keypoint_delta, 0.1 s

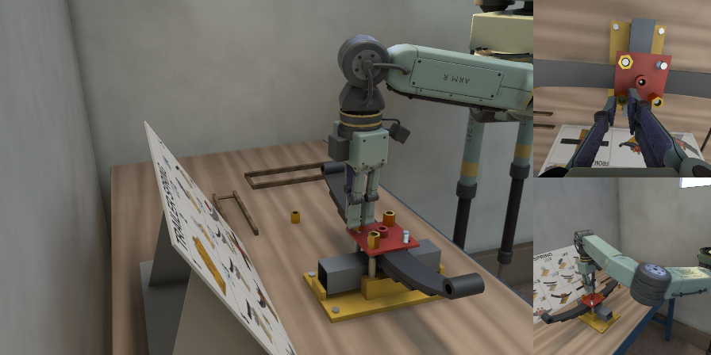R 134 380 746, 0 100 0, 35 0 -94, 17. Base. Camera 515, -1 39 92, 100 3 0

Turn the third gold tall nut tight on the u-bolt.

R500500501497500507503500489 B500500500
